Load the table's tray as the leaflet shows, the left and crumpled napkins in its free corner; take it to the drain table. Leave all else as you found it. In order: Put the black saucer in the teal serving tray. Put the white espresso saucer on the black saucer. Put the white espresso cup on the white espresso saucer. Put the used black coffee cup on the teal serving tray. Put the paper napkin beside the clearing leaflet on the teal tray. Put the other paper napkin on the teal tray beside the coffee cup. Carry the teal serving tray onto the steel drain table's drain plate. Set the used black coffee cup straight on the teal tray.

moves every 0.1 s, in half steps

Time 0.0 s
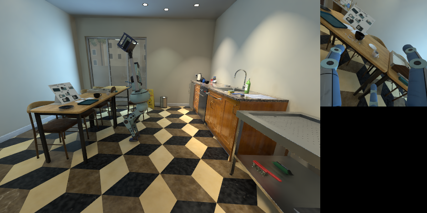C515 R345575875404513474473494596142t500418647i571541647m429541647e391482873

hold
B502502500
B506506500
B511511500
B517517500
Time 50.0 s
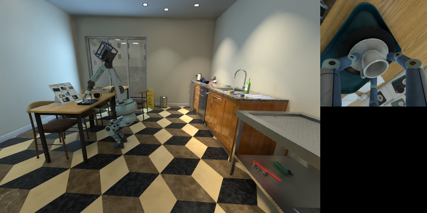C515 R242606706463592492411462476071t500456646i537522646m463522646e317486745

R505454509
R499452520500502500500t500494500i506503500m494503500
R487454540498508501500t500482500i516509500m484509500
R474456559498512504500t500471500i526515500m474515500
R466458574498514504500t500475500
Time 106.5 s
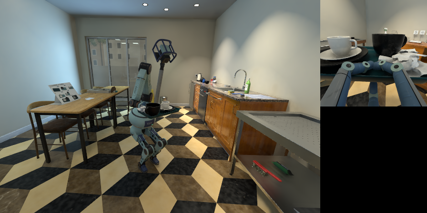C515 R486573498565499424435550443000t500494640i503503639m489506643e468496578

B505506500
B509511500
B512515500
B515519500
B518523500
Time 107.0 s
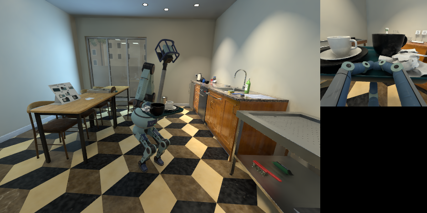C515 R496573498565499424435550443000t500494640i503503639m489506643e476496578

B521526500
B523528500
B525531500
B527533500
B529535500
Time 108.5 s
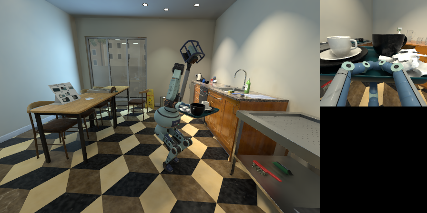C515 R567573503565499424435550443000t500494640i503503639m489506643e546496583

B521526500
B518522500
B514518500
B511515500
B508511500
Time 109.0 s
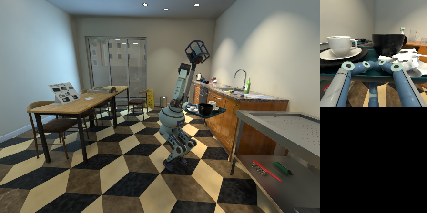C515 R580573504565499424434550443000t500494640i503503639m489506643e561496584

B506507500
B503502501
B502500506
B505500516
B509502528
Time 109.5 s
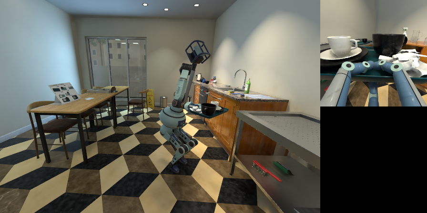C515 R587573504567499426436550441000t500494640i503503639m489506643e565496583

B513503538
B516503548
B519503557
B521504564
B523505570
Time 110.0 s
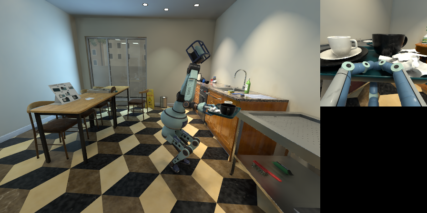C515 R621573505581499441450550430000t500494640i503503639m489506643e581496579

B524505574
B525505577
B525505579
B525505580
B525505578
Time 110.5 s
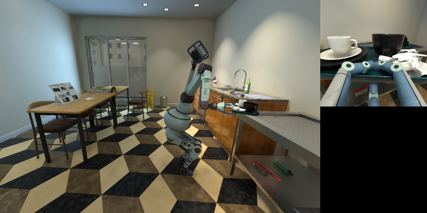C515 R666573520594499467472550418000t500494640i503503639m489506643e607496579

B524505574
B523505569
R498496501499500496500 B521504563
B518503556
B515503547
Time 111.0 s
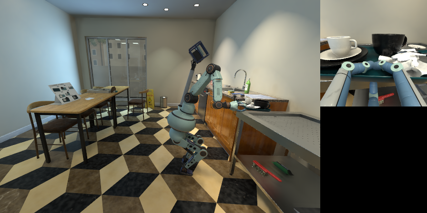C515 R700573541600499491492550413000t500494640i503503639m489506643e629496584

B512502537
B508501526
B505501516
hold
hold
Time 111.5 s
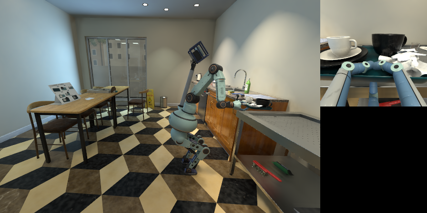C515 R708573549600499498499549413000t500494640i503503639m489506643e636496588

hold
hold
hold
R510498494
R522500483
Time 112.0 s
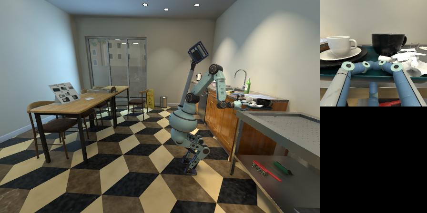C515 R710574547600499498499550413000t500494640i503503639m489506643e636496587

R536502474
R545504466500500497500
R558504457
R567506450
R572506446502502499500
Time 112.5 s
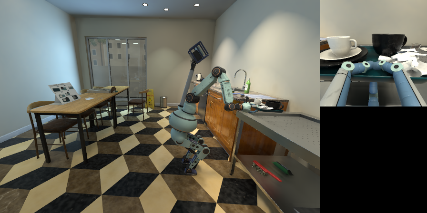C515 R723575538600499498499549413000t500494640i503503639m489506643e642502582

R576506445
R576506445500500497500
R577508442500500497500
R577506442500502497500
R576504445500502497500
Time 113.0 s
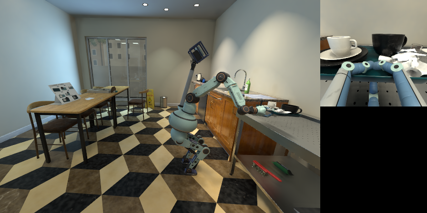C515 R746579521600501499499548412000t500494640i503503639m489506643e650514574

R572504449
R564506452500502497500
R553508460
R542510469500502500500
R531514481
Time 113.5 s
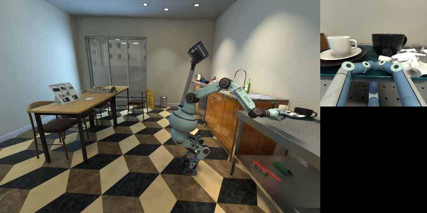C515 R762582511600503499498546411000t500494640i503503639m489506643e657526568

R522516489499502498500
R518518493497502500500
R516518497496500501500
R513522500497500500500
R510522499498500501500
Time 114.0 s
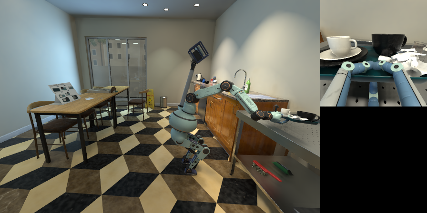C515 R766589510600506498496543410000t500494640i503503639m489506643e660533566

R510522499498500501500
R510522499497500500500i480487482
R508522501497500500500
R508514501497500500500
hold
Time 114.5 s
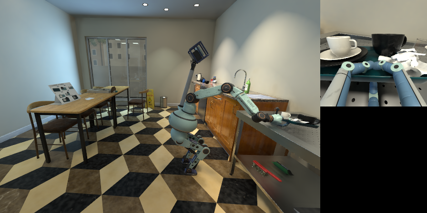C515 R769596509599510498494538408000t500494640i503503639m489506643e661537565

R500500500
hold
hold
hold
hold
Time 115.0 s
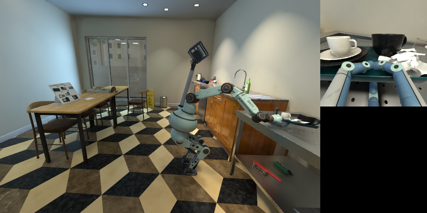C515 R769596509599510498494538408000t500494640i503503639m489506643e661537565

R498494501
hold
hold
hold
hold
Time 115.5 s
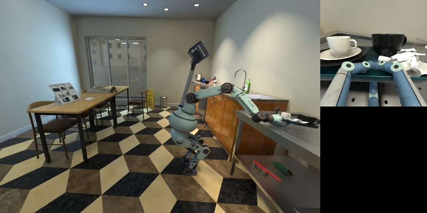C515 R769596509599510498494538408000t500494640i503503639m489506643e661537565

R497500500
R497504500
R498504501
R500502500
R500502500
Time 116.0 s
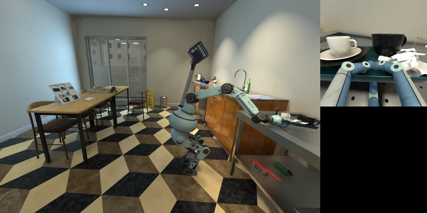C515 R769597509599510498494538408000t500494640i503503639m489506643e662538565

R498504501
R498502501
R498496501
hold
hold
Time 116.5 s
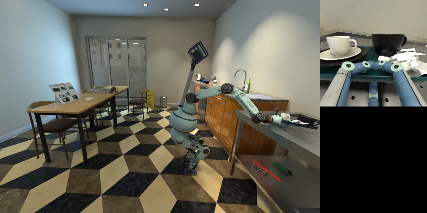C515 R769598509599511498494538408000t500494640i503503639m489506643e662538564

hold
hold
hold
R500498500503500497500
R500504500500500506500
